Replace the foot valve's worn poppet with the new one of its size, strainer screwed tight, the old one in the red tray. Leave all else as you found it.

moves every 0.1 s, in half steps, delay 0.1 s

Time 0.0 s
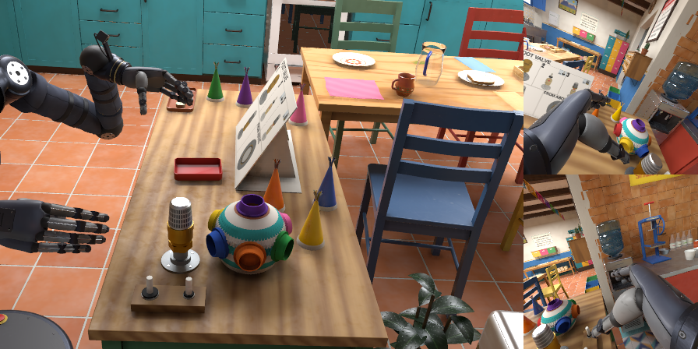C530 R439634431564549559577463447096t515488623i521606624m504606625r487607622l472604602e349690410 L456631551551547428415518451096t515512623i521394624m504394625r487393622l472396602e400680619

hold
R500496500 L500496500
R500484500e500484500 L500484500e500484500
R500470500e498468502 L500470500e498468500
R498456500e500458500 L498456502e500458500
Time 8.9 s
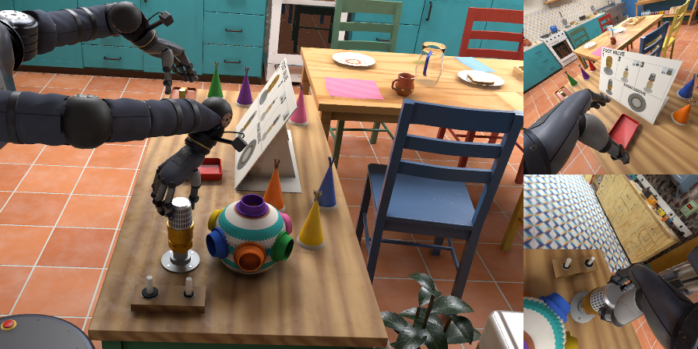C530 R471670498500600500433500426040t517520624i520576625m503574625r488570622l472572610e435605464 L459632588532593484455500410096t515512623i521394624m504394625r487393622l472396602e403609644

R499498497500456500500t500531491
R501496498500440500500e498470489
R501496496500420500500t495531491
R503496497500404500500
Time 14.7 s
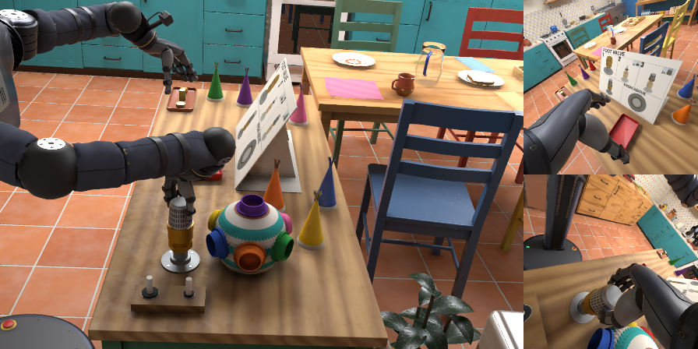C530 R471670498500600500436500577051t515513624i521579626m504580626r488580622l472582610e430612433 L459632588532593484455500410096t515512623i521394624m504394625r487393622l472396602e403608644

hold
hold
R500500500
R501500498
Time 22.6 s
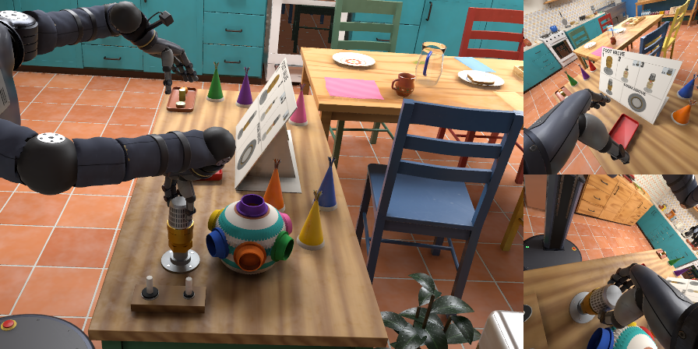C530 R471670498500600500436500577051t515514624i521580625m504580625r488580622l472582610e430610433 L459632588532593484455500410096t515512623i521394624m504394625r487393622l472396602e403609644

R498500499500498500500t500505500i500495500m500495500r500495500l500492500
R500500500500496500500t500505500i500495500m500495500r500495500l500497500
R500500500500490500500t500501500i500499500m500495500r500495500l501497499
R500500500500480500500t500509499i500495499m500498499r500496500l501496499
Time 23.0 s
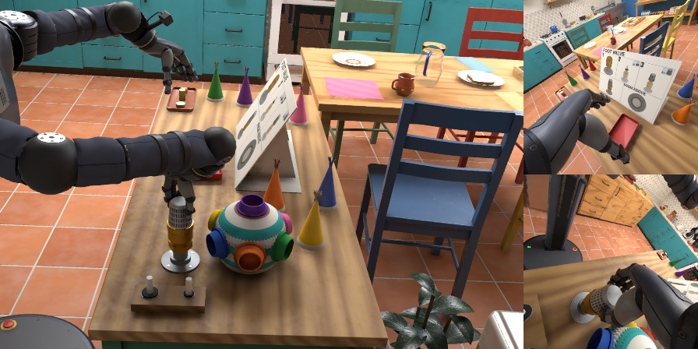C530 R471670498500600500433500574045t515517625i521577626m504576626r488574622l472577609e430610434 L459632588533593484455500410096t515512623i521394624m504394625r487393622l472396602e403609644

R501500498500446500500t501521495i500489498m500495498r500497500l500496500
R501500498501410498500t502532491i500483497m501492498
R499498502498394499500t502530492m501491498
R499498502498390499500t502529492i499481496m501489497r500498500l500498500
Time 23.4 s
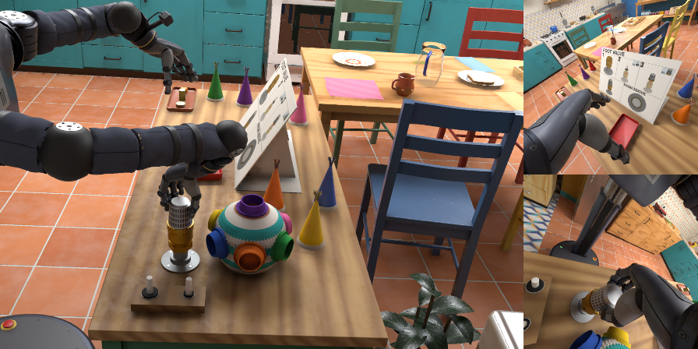C530 R471670498500600500401500515041t515520624i522576625m504576625r488571622l472573609e434610451 L459632588532593484455500410096t515512623i521394624m504394625r487393622l472396602e403609644

R497498501498390499500t502528492i499482496
R498498499498390499500t501525494i499484497m500490498
R498498499498390499500t501523494i499486497m501492498
R498498499498390499500t500522495i499487498
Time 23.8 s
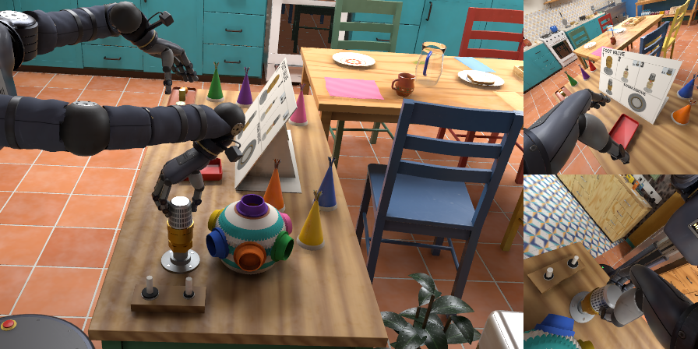C530 R471670498500600500416500445041t516519624i522576625m503575625r488570622l472572609e435606463 L459632588532593484455500410096t515512623i521394624m504394625r487393622l472396602e403609644

R498498499500390500500t500520495i499488498m501493498
R498498499500390500500t500519496e500470477
R499498497500390500500t500518496i499489498
R499496497500390500500m500494498
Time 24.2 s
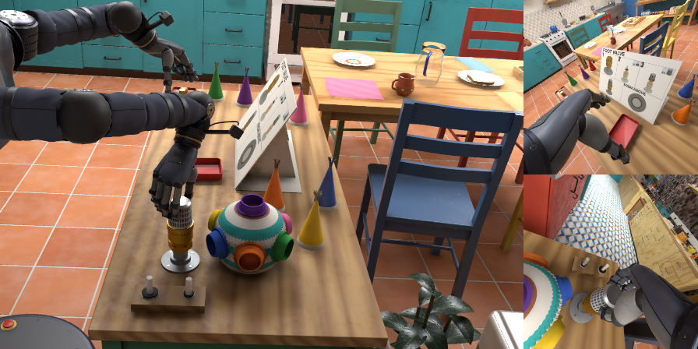C530 R471670498499600500485500401042t516519624i521576625m504575625r488570622l472572609e435600459 L459632588532593484455500410096t515512623i521394624m504394625r487393622l472396602e403608644

R499496497501390498500
R499498497501392498500
R499496497500392500500
R499496497500390500500t499520496i499488498m501494499
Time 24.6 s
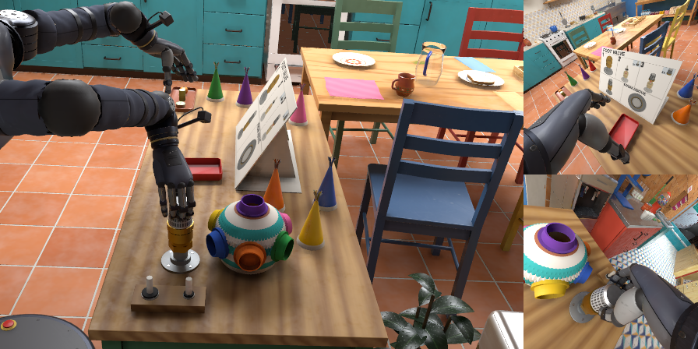C530 R471670498500600500563500422042t516519624i521576625m503575625r488570622l472572609e433592447 L459632588532593484455500411096t515512623i521394624m504394625r487393622l472396602e403608644

R499496496502390501500
R499496496502390501500
R499496497503390499500
R499496497503392499500e461484420
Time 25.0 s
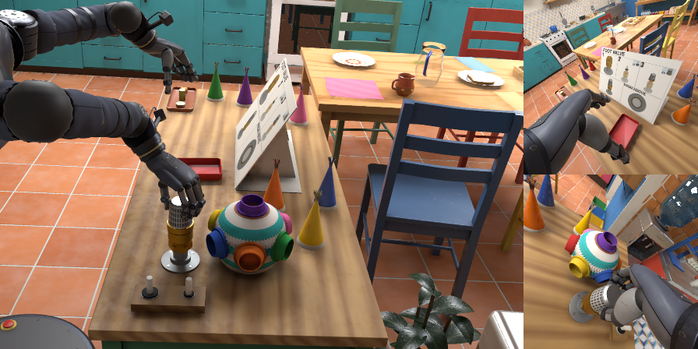C530 R471669498499600499600501494042t516519625i521576625m504575626r488570622l472572609e426588428 L459632588532593484455500411096t515512623i521394624m504394625r487393622l472396602e403608644

R501496496503402499500
R499496497502412501500
R501496498502428501500t498519496i500489498
R503496499503460499500
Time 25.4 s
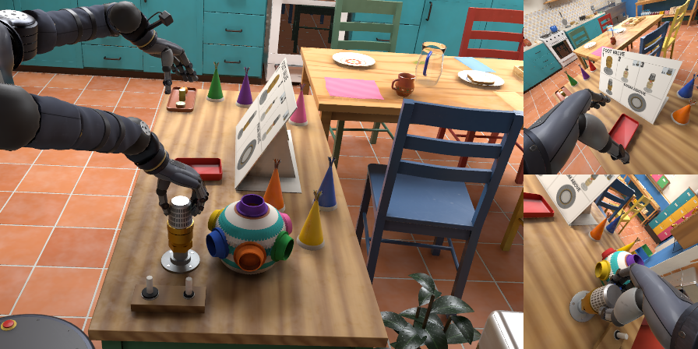C530 R471669498500600499582501557042t516519625i521576625m504576626r488570622l472572609e420584419 L459632588532593484455500410096t515512623i521394624m504394625r487393622l472396602e403608644

hold
Rt498518496i499489498
hold
R500500500500500500500
hold
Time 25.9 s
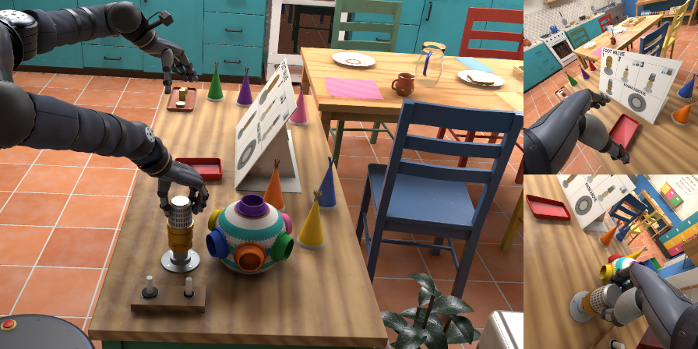C530 R471669498501600499578500562041t515519624i522576625m504576626r488570622l472572609e420583419 L459632588533593484455500410096t515512623i521394624m504394625r487393622l472396602e403608644

hold
hold
R501498498502502501500t499513498i499492499m501495499
R503496497502506501500t500504500i500497500m500498500
R503496497502514501500t500499500i500501500m500501500r500501500l500501500
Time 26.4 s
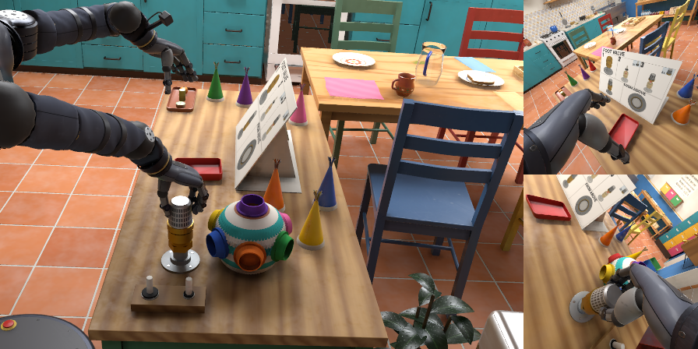C530 R471669498500600500580500561043t515518625i522576626m504576626r488570622l472572609e420584419 L459632588533593484455500410096t515512623i521394624m504394625r487393622l472396602e403608644

R501498498500526500500t500498500i500502500m500502500r500503500l500503500
R498500499499556502500t500498500i500503500m500504500r500504500l500504500e511536504
R499500502500584500500t500497500i500504500m500505500r500505500l500505500
R500500500500600500500t500496500m500503500r500505500l500505500
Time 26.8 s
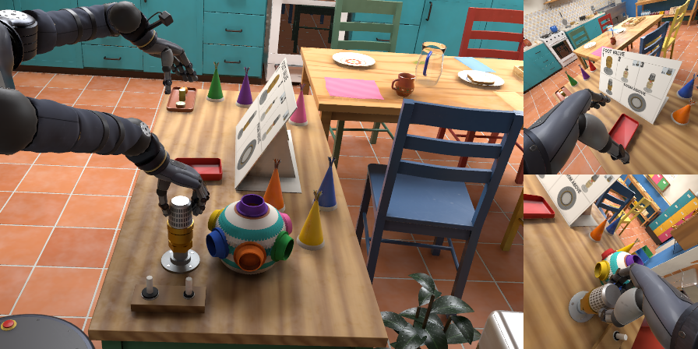C530 R471669497499600500597501524049t515515625i522580626m504580626r488574622l472576609e423589420 L459632588533593484455500410096t515512623i521394624m504394625r487393622l472396602e403609644

R499500504500608500500t500498500i499500500r500507500l500507500
R499502504498610499500m500499500r500505500l500505500
R499500502498610499500
R500500500498608499500e527518589
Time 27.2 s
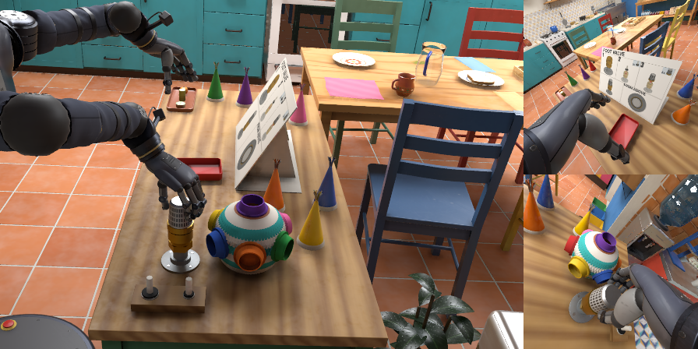C530 R471669498500600501589500454052t515513625i521580626m504580626r488580622l472582609e431593437 L459632588533593484455500410096t515512623i521394624m504394625r487393622l472396602e403609644

R497502501499608502500e521512588
R497500501499610502500
R497500501497610501500e510522572
R497502501499608502500e505506568
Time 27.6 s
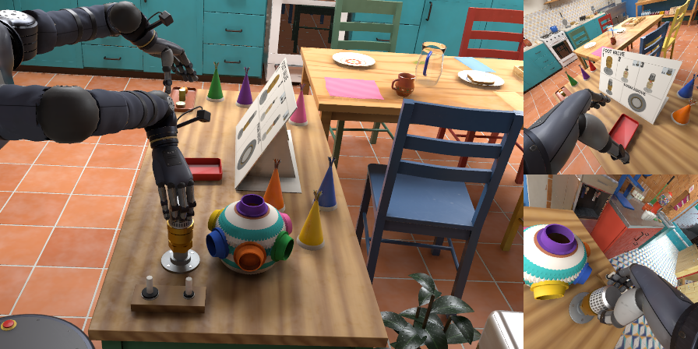C530 R471669497500600500516500401051t515513625i521580626m504580626r488580622l472582609e434597454 L459632588533593484455500410096t515512623i521394624m504394625r487393622l472396602e403608644

R499502502500608500500e503508561
R502500501500608500500e502536537
R500500500500608500500e502554518
R499502497500608500500
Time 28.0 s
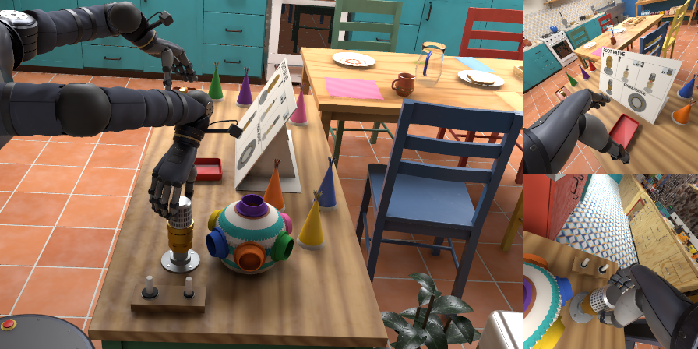C530 R471669498500600500438500422051t515513625i521580626m504580626r488580622l472582609e435604463 L459632588533593484455500410096t515512623i521394624m504394625r487393622l472396602e403609644

R499502497500608500500
R501500498500608500500e501508481
R501500498500608500500
R501500498500608500500
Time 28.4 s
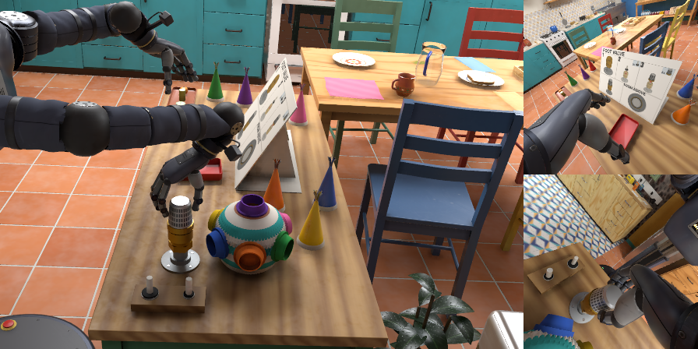C530 R471669498500600500401500483051t515513625i521580626m504580626r488580622l472582609e435608459 L459632588533593484455500410096t515512623i521394624m504394625r487393622l472396602e403609644

R499502497500608500500
R501500498501608498500
R501498498501604498500
R498498499503570499500
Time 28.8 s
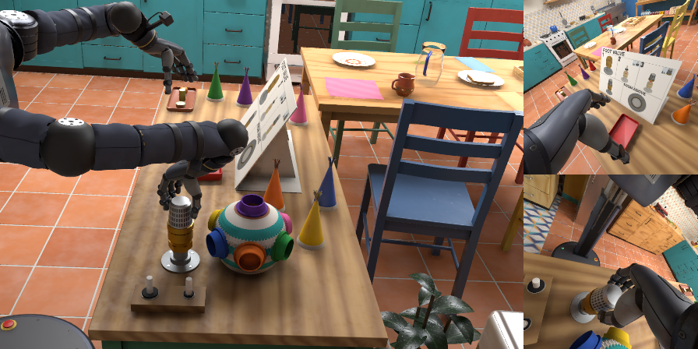C530 R471670498500600499421500561051t515513625i521580626m504580626r488580622l472582609e431609438 L459632588532593484455500411096t515512623i521394624m504394625r487393622l472396602e403609644

R497498501503528499500
hold
hold
hold
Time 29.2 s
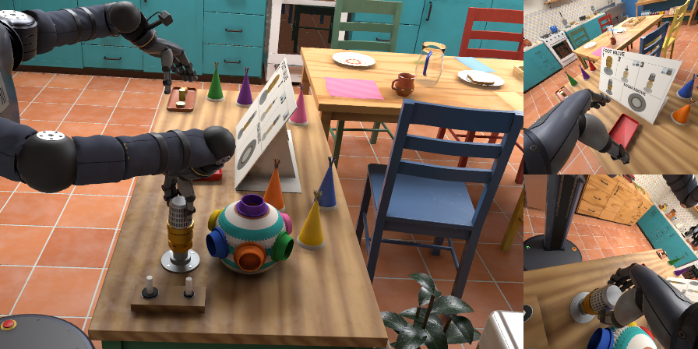C530 R471669498500600500436500577051t515513625i521580626m504580626r488580622l472582609e430609433 L459632588532593484455500410096t515512623i521394624m504394625r487393622l472396602e403609644

hold
Rt500506500i500495500m500494500r500495500l500496500
R498500499500496500500
R500500500500490500500i500494500m500494500r500495500l500496500
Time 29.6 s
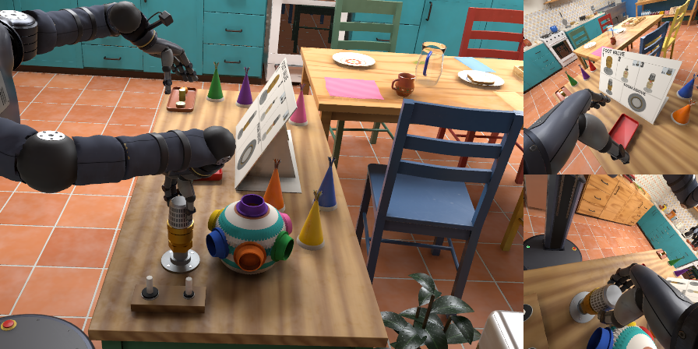C530 R471669498500600500435500576045t515517625i521577626m504576626r488577622l472579609e430609434 L459632588533593484455500410096t515512623i521394624m504394625r487393622l472396602e403609644

R500500500500476500500t500505499i500497499m500498499r500494500l500493500
R501500498500442500500t501517496i500491498m500495498
R501500498500408500500t501528492i500486497m501492497
R499498502500394500500t501529492i499484497m501490497
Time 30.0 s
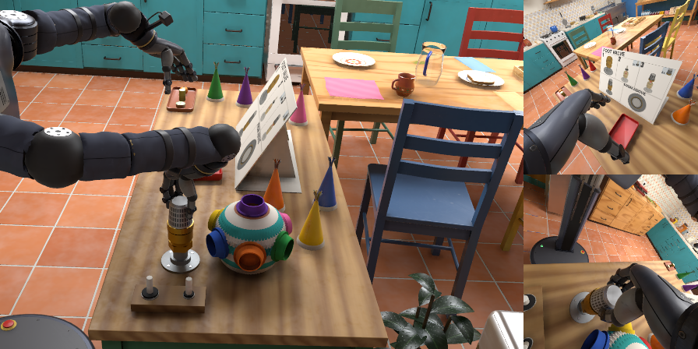C530 R471670497500600501409500542041t516520624i521576625m504576626r488571622l472573609e433609446 L459632588533593484455500410096t515512623i521394624m504394625r487393622l472396602e403609644

R499498502498390499500i499483497m501489497r500498500l500498500
R497498501498390499500t501527493i499484497
R497498501498390499500t501525493i500485497
R497498501500390500500t500523494i500487498m500491498
